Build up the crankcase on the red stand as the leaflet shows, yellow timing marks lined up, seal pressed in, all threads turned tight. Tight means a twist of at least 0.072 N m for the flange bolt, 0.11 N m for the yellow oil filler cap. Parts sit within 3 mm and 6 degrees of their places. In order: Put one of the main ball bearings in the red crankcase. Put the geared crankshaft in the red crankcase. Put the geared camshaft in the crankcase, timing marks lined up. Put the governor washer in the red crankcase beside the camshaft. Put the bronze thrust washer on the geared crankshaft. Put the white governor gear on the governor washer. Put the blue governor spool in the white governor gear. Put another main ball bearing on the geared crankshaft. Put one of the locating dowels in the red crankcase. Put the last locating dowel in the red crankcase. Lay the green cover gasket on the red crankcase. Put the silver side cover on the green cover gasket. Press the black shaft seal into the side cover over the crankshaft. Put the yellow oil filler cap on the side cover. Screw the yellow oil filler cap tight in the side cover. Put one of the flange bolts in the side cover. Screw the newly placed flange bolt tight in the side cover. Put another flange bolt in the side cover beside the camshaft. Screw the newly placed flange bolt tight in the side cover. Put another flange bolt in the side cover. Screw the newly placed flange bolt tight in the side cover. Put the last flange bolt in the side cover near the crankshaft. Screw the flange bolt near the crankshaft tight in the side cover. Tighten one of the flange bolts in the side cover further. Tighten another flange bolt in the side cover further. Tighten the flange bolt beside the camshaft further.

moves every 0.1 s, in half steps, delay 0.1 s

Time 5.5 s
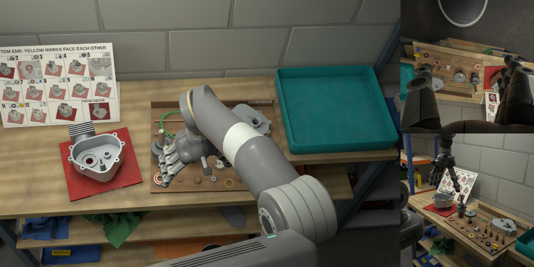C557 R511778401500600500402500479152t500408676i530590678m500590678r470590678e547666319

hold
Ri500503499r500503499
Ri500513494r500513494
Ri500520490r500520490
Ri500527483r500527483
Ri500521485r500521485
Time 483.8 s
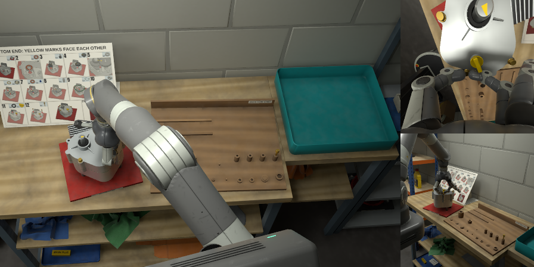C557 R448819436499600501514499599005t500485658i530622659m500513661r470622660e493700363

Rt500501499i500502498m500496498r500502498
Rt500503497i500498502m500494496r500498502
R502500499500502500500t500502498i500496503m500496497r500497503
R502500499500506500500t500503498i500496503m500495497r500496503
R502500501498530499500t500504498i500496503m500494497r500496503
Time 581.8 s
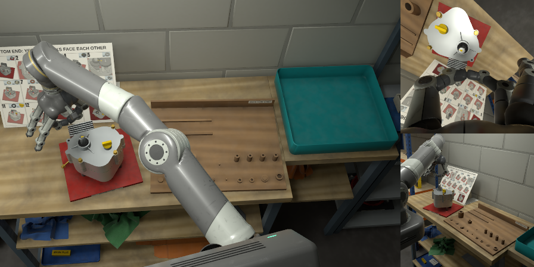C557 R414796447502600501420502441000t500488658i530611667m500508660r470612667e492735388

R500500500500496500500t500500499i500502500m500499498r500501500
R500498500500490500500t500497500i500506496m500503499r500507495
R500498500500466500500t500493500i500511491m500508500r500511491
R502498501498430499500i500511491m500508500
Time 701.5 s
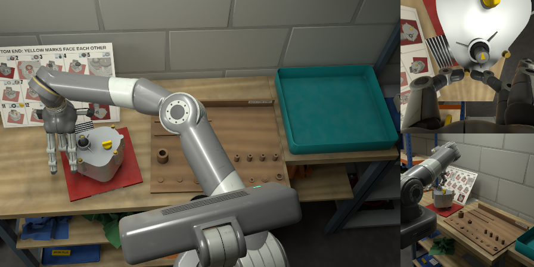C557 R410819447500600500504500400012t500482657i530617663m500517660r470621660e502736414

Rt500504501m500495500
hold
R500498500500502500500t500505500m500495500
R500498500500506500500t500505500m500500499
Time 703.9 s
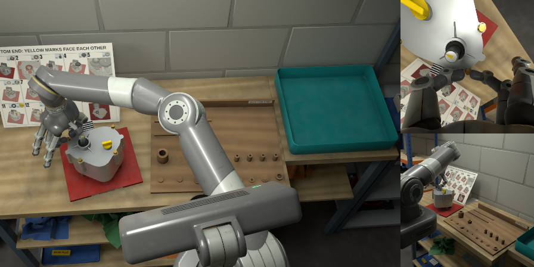C557 R410819447500600500444500417010t500482658i530604672m500515660r470604672e502736414

R500498500502404501500i500513491m500501500r500513491e502498501
R500500500500424500500i500514490r500515490
R500502500500462500500i500513490r500513490
R500500500i500509493r500508493
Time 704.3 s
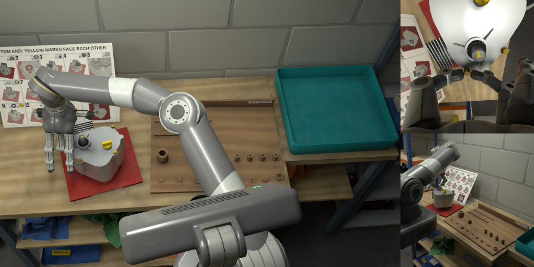C557 R410819447500600500502500400011t500482657i530616664m500516660r470618663e502736414

Ri500506495r500505496
Rr500503497
Rt500505501i500502498m500495500r500502499
R500500500500502500500
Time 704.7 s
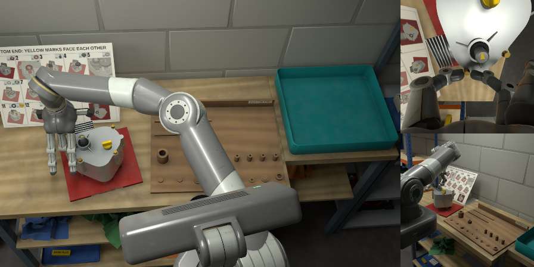C557 R410819447500600500504500400011t500482657i530624658m500516660r470624658e502736414

R500500500500504500500t500505500m500495500
R500500500500508500500t500501500m500499500
R500502500500526500500t500501498i500499501m500496497r500498501
R500502500500562500500t500502497i500495504m500494496r500494505e501506502
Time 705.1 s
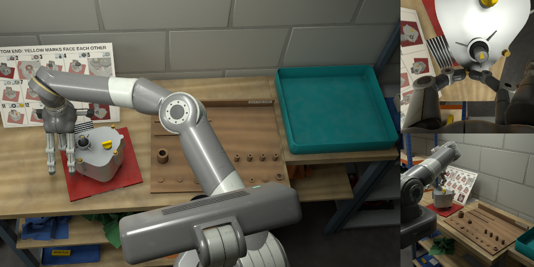C557 R410819447500600500497500400005t500485659i530625657m500513661r470625657e502735414

R500500500500588500500t500502498i500494505r500493506
R499500502500594500500t500503499i500493506r500494505
R501500502500596500500t500504499i500493505m500494498r500492506
R501500502500596500500t500504498i500492506m500493497r500492506e501504502
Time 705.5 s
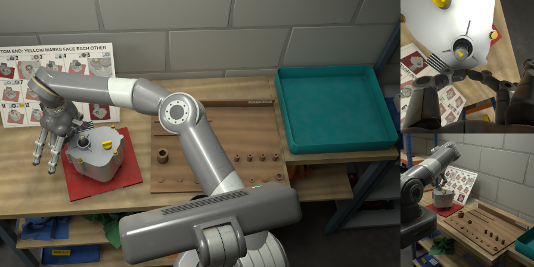C557 R410819447500600500437500422004t500485658i530618662m500512660r470617663e502735413

R501502502500586500500i500492505m500492496r500492505
R501502502499550502500t500504497i500492505m500491495r500492505
R501502502500516500500i500492505r500492505
Rt500505497i500492504r500492505
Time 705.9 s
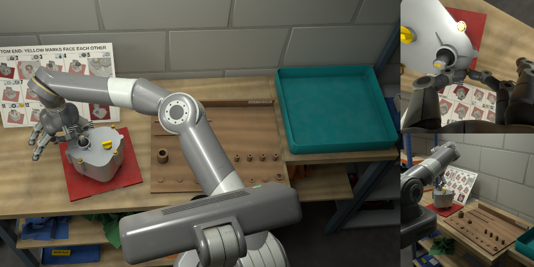C557 R410819447500600500407500463004t500485658i530608669m500512660r470607670e502736414

Ri500492504r500492504
R501500502500496500500t500503498i500496502m500493497r500496502
R501500502500492500500t500501499i500503499m500498499r500502499
R501500502500480500500t500499500i500505498m500501500r500506497
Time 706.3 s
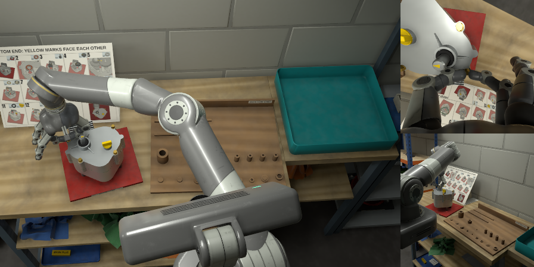C557 R410819447500600500407500462004t500485658i530600673m500512660r470599674e502736414

R503500503500446500500t500497500i500504498m500502500
R502500501500416500500t500496500m500503500e504502501
R502500501500406500500m500502500
R500500500500404500500i500503498r500503498
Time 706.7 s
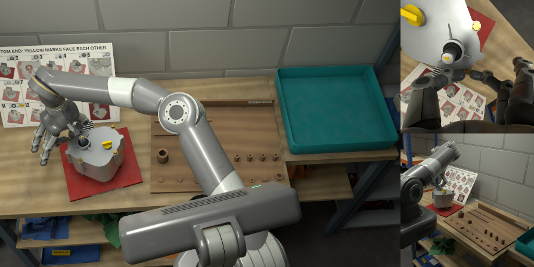C557 R410819447500600500434500424009t500483658i530605671m500515660r470605672e502736414

R500500500500404500500i500509494m500501500r500509494e499504502
R501500498500406500500i500511493r500511493
R502500501500438500500i500511493r500512491
R500500500500478500500i500509493r500510492
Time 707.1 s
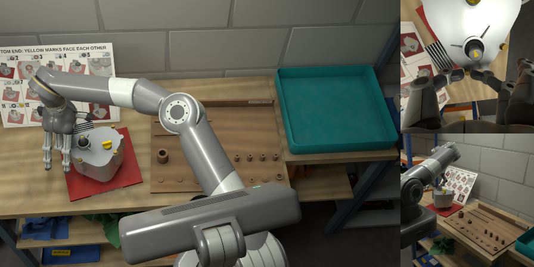C557 R410819447500600500499500400011t500482657i530615665m500516660r470614665e502736414

Ri500507495r500508494
R500500500i500505496r500505496
Rt500502501i500504497m500497500r500503497
R501498498500502500500t500505501m500495500
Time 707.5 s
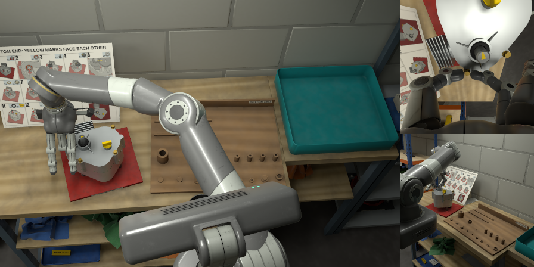C557 R410819447500600500503500400012t500482657i530624658m500516660r470623658e502736414

R501500498500506500500t500505500m500495500r500501499
R500500500500508500500t500505500m500495500
R500500500500510500500t500500499m500498499
R500502500500538500500t500502498i500499501m500495497r500497503
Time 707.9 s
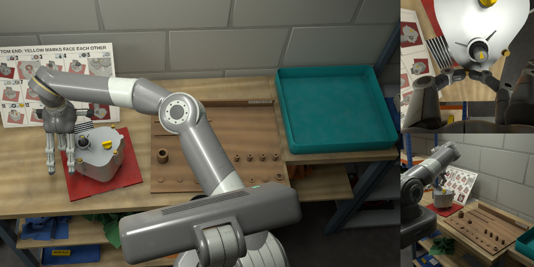C557 R410819447500600500499500400004t500485659i530624657m500513661r470625657e502736414

R500502500500574500500i500496504r500494505e499504502
R499502502500592500500t500503498i500494505m500494497r500493506
R499502502500594500500i500494505r500492506
R499500502500594500500i500494505m500493497r500492506e502502501
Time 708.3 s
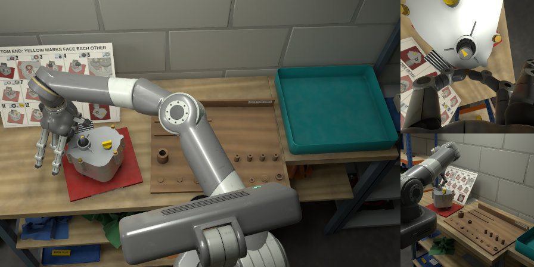C557 R410819447500600500445500416004t500485658i530620661m500512660r470619662e502736414

R501502502500596500500t500504498i500493505r500492506
R501502504500574500500i500494504m500492496r500492505
R501502502500534500500t500505497i500495504m500491495r500492505
Ri500492505r500492505
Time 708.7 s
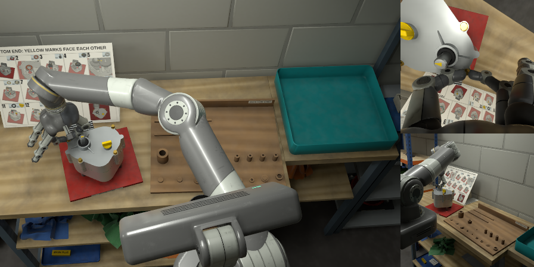C557 R410819447500600500407500462004t500485658i530612667m500512660r470608669e502736413

Rr500492505
Ri500495503r500493504
R501500502500494500500t500502499i500501499m500495498r500499500
R503500505500490500500t500501500i500504498m500499500r500504497
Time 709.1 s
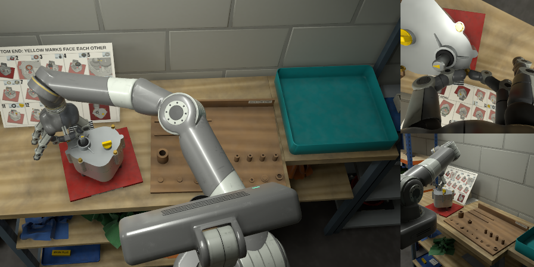C557 R410819447500600500407500463004t500485658i530605672m500512660r470600674e502736413

R503500503500468500500t500498500m500502500
R501500502502432501500t500497500i500502499m500503500r500504498e503502503
R502500501500410500500t500496500m500503500
R502500501500404500500
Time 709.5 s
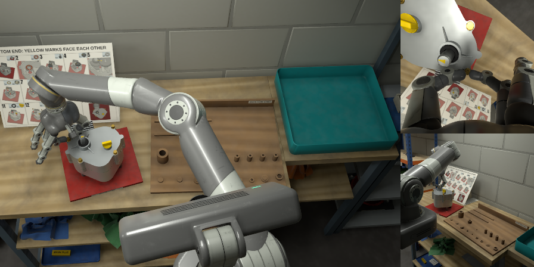C557 R410819447500600500426500432008t500484658i530609670m500515660r470605671e502736414

R500500500500404500500i500505497r500505497e502502501
R501500498500404500500i500507495r500508495
R500500500500416500500i500508494r500513491
R500500500500452500500i500505496r500512491
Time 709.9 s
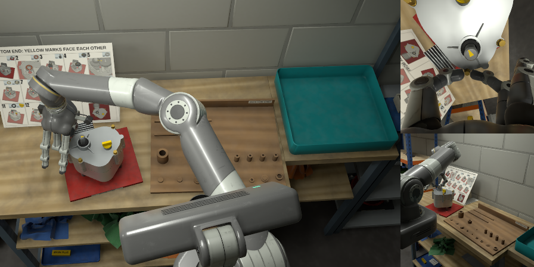C557 R410819447500600500491500400011t500482658i530613667m500516660r470611667e502735414

Ri500505496r500510492
Ri500506495r500506495
Ri500507494r500504497
Rt500505500m500495500
